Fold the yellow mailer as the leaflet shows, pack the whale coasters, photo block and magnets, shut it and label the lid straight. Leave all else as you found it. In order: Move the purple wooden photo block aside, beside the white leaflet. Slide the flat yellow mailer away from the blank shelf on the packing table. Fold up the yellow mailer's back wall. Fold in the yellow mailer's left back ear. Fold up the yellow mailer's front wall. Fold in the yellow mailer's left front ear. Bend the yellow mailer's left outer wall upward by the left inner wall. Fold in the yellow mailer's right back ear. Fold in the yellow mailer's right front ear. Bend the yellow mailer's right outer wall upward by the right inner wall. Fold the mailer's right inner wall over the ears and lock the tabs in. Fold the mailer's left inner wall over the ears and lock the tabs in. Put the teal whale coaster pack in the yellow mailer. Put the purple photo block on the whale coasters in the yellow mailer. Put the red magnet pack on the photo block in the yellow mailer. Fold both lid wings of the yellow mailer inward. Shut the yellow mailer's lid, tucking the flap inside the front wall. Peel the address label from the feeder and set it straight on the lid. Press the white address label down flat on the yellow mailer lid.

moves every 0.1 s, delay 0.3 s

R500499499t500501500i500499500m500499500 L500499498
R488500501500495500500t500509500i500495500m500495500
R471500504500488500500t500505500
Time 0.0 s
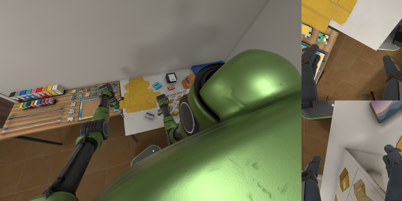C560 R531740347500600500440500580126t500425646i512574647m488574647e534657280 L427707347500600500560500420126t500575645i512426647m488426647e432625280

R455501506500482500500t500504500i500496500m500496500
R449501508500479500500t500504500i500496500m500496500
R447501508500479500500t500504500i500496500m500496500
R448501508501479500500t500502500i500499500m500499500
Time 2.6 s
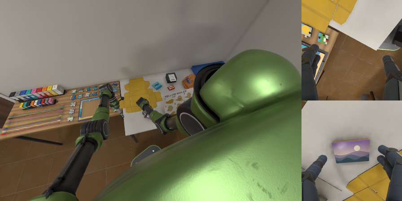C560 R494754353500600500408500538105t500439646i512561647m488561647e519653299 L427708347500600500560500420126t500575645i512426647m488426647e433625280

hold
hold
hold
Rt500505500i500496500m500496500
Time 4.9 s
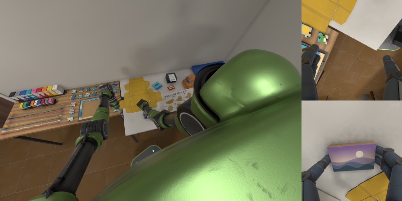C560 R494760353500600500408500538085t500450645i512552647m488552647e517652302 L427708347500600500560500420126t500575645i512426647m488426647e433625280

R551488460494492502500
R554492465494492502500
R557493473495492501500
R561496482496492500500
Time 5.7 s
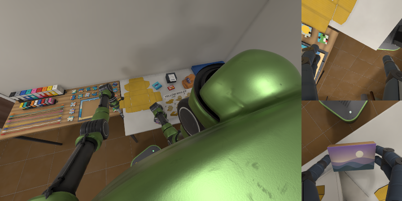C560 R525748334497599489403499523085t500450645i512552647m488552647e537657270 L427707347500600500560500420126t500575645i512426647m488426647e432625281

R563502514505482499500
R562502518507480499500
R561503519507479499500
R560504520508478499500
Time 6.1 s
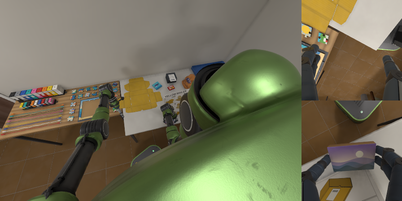C560 R548748335497599487400498509085t500450645i512552647m488552647e535657265 L427707347500600500560500420126t500575645i512426647m488426647e432625281

R556506519508479499500
R542514515506485499500
R526523509504491499500
R511527504
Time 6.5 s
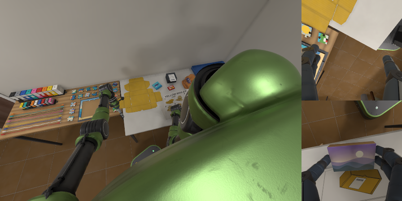C560 R570750342499600494401498483085t500450645i512552647m488552647e532657266 L427707347500600500560500420126t500575645i512426647m488426647e432625281

R503523501
R500514500
hold
hold
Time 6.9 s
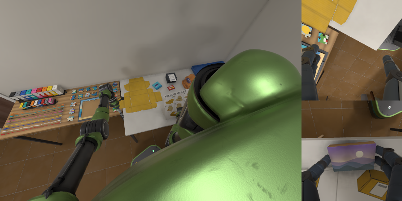C560 R582757346500600499405499469085t500450645i512552647m488552647e533657273 L427707347500600500560500420126t500575645i512426647m488426647e432625281

hold
Rt500507500i500494500m500494500 L487497504505504503500t500496500i500504500m500504500
Rt500502500i500498500m500498500 L474495509510509506500t500490500i500509500m500509500
Rt500499500i500501500m500501500 L464493513513512508500t500493503i500505502m500505502
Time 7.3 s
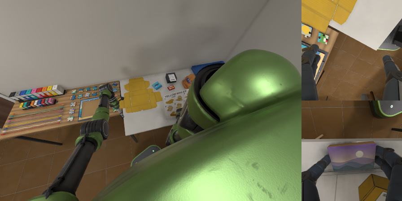C560 R582761346500600500405500469085t500450645i512552647m488552647e534657275 L427707347500600500560500420126t500575645i512426647m488426647e432625280

R499496499t500498500i500502500m500502500 L463493514514513509500t500498500i500502500m500502500
R499480499t500497500i500503500m500503500 L462493514514513509500t500497499i500504499m500504499
R499462500501500500500t500496500i500504500m500504500 L463493514514513509500t500499498i500502499m500502499
R497448503502502502500t500487500i500512500m500512500 L463493514514513509500t500498499i500503499m500503499
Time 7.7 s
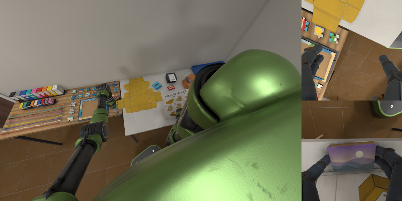C560 R582761346500600500405500469088t500448645i512553646m488553646e534657275 L417706351494599511550513415118t500568647i512432648m488432648e431627278

R494443507503505504500t500480500i500514501m500514501 L463493514514512509500t500495501i500504501m500504501
R491441510505508506500t500485501 L462493514515512509500t500486503i500511502m500511502
R489440512505509507500t500491500i500509500m500509500 L462493515515512509500t500497500i500502500m500502500
R487440513506510507500t500496500 L462494514514513509500t500494501i500505501m500505501
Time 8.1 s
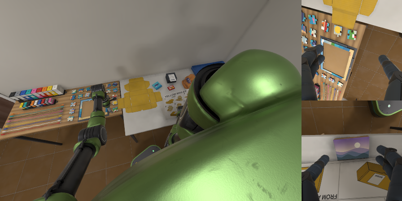C560 R581747347499600501404500471104t500440646i512561647m488561647e532657270 L404704357487595530534533412113t500566646i512436647m488436647e429630274

R484441513506510507500 L463493515514513509500t500507498i500495499m500495499
R479443510506510507500 L463494514514513509500i500496499m500496499
R474444508505509507500 L462494514514512509500
R468446506505508507500 L462494514514512509500
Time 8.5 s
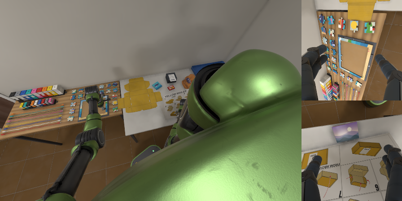C560 R577726352492599509402494482126t500426646i512573647m488573647e530657266 L390701364483586548515551415099t500558647i512442648m488442648e426633271

R464449505505508507500 L464494513514512509500
R459453505505508506500 L476496508510508506500
R456457505505508506500 L488497503
R451465507505508506500
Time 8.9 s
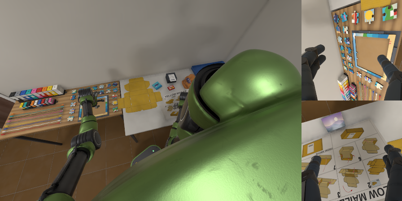C560 R567706355485597517401486492126t500425646i512574647m488573647e530656263 L377699370483574565496565424109t500564646i512437647m488437647e421633269

R447474510505508507500
R443484513505508507500
R441492515505508506500
R440497516504507506500
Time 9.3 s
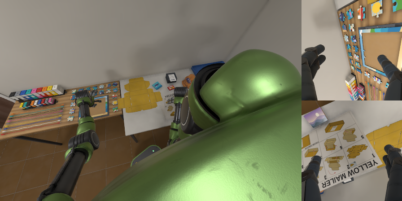C560 R551691358481595525402480501126t500425646i512574647m488573647e533656261 L372699372484569570490570429110t500564646i512437647m488437647e419633268

R440500517504507506500
R439500517505508507500
R440501517505508507500
R441501519505508507500
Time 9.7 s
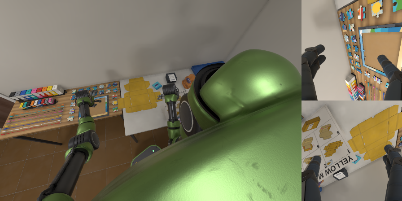C560 R529688364477592532404473509126t500425646i512574647m488573647e536657264 L372699372484569570490570429110t500564646i512437647m488437647e419633268

R442502523506508507500
R445503528506509507500
R448504532506509507500
R451505537505509507500
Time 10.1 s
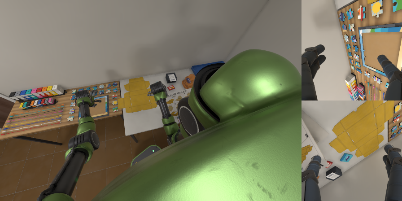C560 R508688371474588540408465517126t500425646i512574647m488573647e537657272 L372699372484569570490570429110t500564646i512437647m488437647e419633268

R453506539506509507500
R454506541506509507500
R455506540506509507500
R455505540506510508500
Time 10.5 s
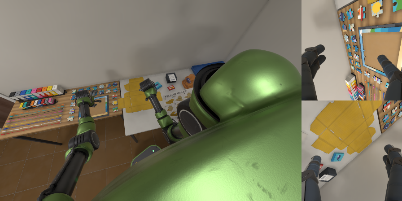C560 R489690383472582549414456525126t500425646i512574647m488573647e531657284 L372699372484569570490570429110t500564646i512437647m488437647e420633268

R455505540507510508500
R455506541507510508500
R455506541507510507500
R455506541506510508500
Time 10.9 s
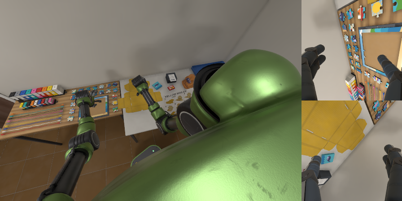C560 R472692398472576559421447532126t500425646i512574647m488573647e522654297 L372699372484569570490570429110t500564646i512437647m488437647e420633267

R454506540506510508500
R455506540507510508500
R457505538507510507500
R471503526505507505500
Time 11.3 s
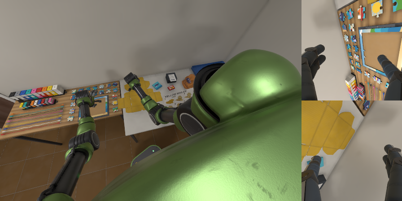C560 R456695414474568568431437536126t500425646i512574647m488573647e511647310 L372699371484569570490570429110t500564646i512437647m488437647e420633267

hold
R498499501
hold
hold
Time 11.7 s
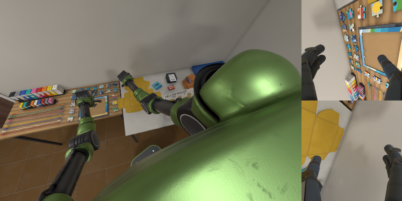C560 R442697426477561575440430539126t500425646i512574647m488573647e499636323 L372699371484569570490570429110t500564646i512437647m488437647e420633267

hold
hold
hold
hold
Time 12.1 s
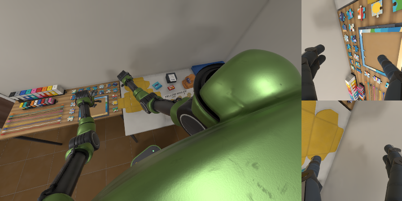C560 R442697427477561576441429539126t500425646i512574647m488573647e498635324 L372698371484569570490570429110t500564646i512437647m488437647e420634267

hold
hold
B500500499
B504502491
B510506477
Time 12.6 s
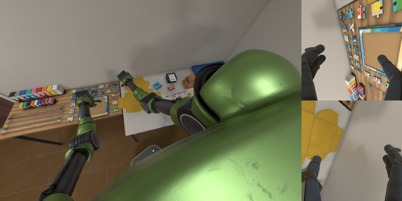C560 R442697427477561576441429539126t500425646i512574647m488573647e498635324 L372699371484569570490570429110t500564646i512437647m488437647e420633267

B517510461
B522514447
B527516437
B529517432
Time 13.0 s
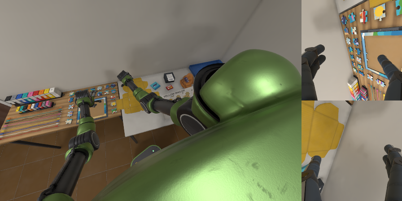C560 R441696427476561576441429539126t500425646i512574647m488573647e496635325 L372698372484569570490570429110t500564646i512437647m488437647e419633267

B529517431
B527516435
L503497497 B524514442
B519511454
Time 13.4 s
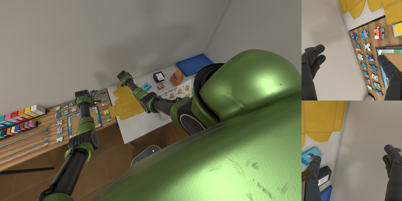C560 R442697427477561576441429539126t500425646i512574647m488573647e497635323 L373699372484569570490570429110t500564646i512437647m488437647e421633265

B513507469
B506503485
hold
hold
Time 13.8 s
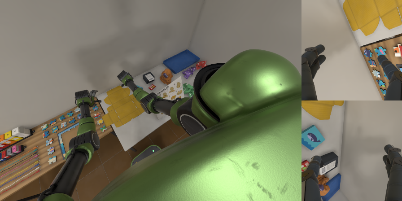C560 R442697426476561575441429539126t500425646i512574647m488573647e498635322 L373699371484569570490570429110t500564646i512437647m488437647e421634265

hold
hold
hold
hold
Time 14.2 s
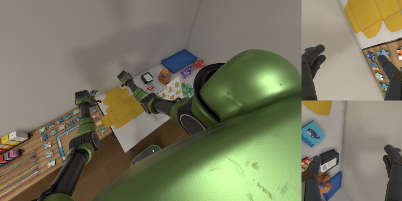C560 R442696426476561576441429539126t500425646i512574647m488573647e498635323 L372698371484569570490570429110t500564646i512437647m488437647e420634266

hold
hold
hold
hold
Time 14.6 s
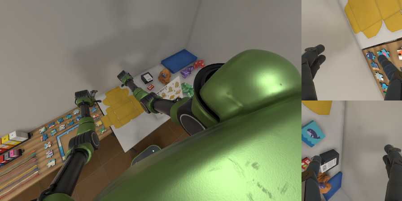C560 R442697427477561576441429539126t500425646i512574647m488573647e498635324 L372699371484569570490570429110t500564646i512437647m488437647e420633267

hold
hold
R500501499 L500501499
R500506499e498505503 L500506499e498505503
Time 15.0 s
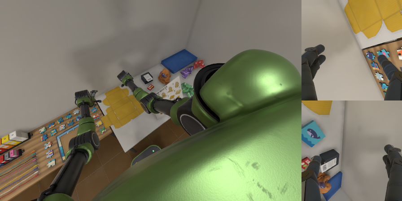C560 R442697427477561576441429539126t500425646i512574647m488573647e498635324 L372698371484569570490570429110t500564646i512437647m488437647e420634267

R501513498e498512502 L501513498e499512502
R501520498e498519502 L501520498e499519503
R501525499e498520503 L501525499e498520503
R501530499e497521504 L500530499e498521504
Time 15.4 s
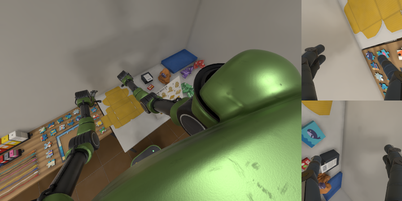C560 R442697427477561576441429539126t500425646i512574647m488573647e498634324 L372699371484569570490570429110t500564646i512437647m488437647e420633267

R501528499e497522503 L500528499e498522504
R500525499e498522503 L500525499e498522503
R500522499e498522503 L501523498e499523502
R500523498e498522503 L501523498e499522503
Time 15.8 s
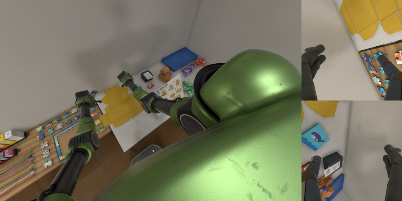C560 R442698427477561576441429539126t500425646i512574647m488573647e498634324 L372700371484569570490570429110t500564646i512437647m488437647e420632267

R501523498e498522503 L501524498e498522503
R501524498e498522503 L500524499e498521503
R501524499e498522503 L500524499e498522503
R500524499e498522503 L500524499e498523503
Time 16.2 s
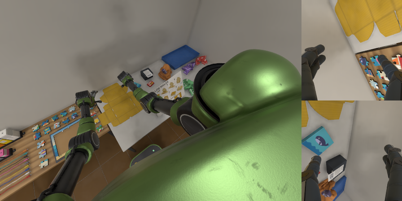C560 R442698427477561576441429539126t500425646i512574647m488573647e498634324 L372700371484569570490570429110t500564646i512437647m488437647e420632267

R500524499e498523503 L501524498e499523502
R501523499e498522503 L501524498e499523502
R501522499e498522502 L501523498e499522502
R501522499e498522502 L501523499e498522503
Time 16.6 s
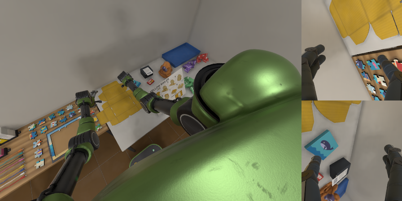C560 R442698427477561576441429539126t500425646i512574647m488573647e498633324 L372700371484569570490570429110t500564646i512437647m488437647e420632267

R500522498e498523502 L500522499e498522503
R500519498e499524501 L500518499e499523502
R500512499e499518501 L500512499e499518501
R501505499
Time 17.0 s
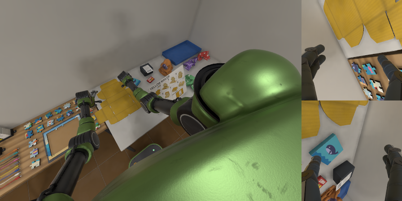C560 R442698427477561576441429539126t500425646i512574647m488573647e498634324 L372700371484569570490570429110t500564646i512437647m488437647e420632267

hold
hold
hold
hold
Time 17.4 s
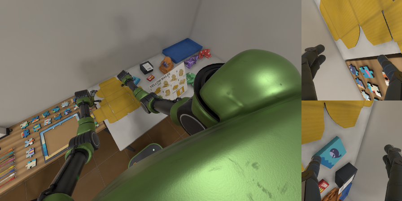C560 R442696427476561576441429539126t500425646i512574647m488573647e498635324 L372698371484569570490570429110t500564646i512437647m488437647e420634267

hold
R500510498 L502510499
R500519497 L504519499
R501522497 L505522499
R501518498 L503518499
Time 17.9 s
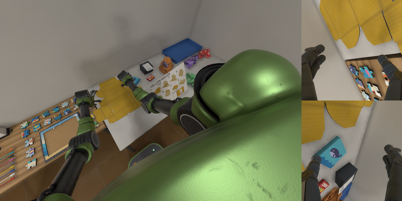C560 R442697427477561576441429539126t500425646i512574647m488573647e498635324 L372698371484569570490570429110t500564646i512437647m488437647e420633267

R501513498 L502514499
R501510498 L501510499
R501506498 L501505499
hold
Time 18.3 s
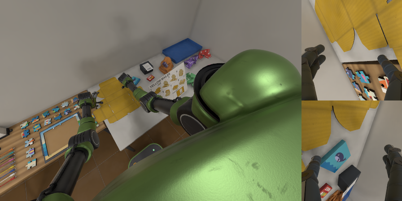C560 R442703426477561576441429539126t500425646i512574647m488573647e497634325 L373705371484569570490570429110t500564646i512437647m488437647e420632268

Rt500498499 L501504499
Rt500497498
Lt500503499
R500503499 Lt500504499
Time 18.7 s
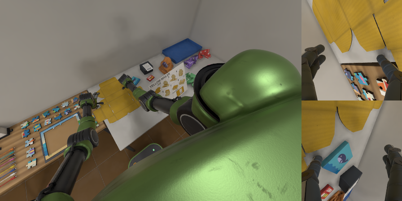C560 R442705427477561576440430539126t500428647i512574647m488573647e495632327 L373707372484569570490570429108t500562646i512437647m488437647e419631271

R500501496t500496498 L504501499t500505499
R500499492 L508499497
R501499489 L511498496t500506499
R503499488t500495498 L513499494
